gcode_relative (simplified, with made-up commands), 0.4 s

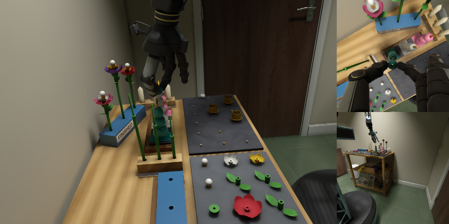R 758 271 996, 24 -9 -97, -35 -94 0, 22, tips 0 -24 175, 30 103 173, 0 21 178, -30 100 175. Base. Camera 573 910 1252, 22 -86 -46, -97 -20 -10

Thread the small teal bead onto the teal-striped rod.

G91 G1 X10.1 Y-3.8 Z-13.8 A0.0 B0.0 C0.0 S6.5
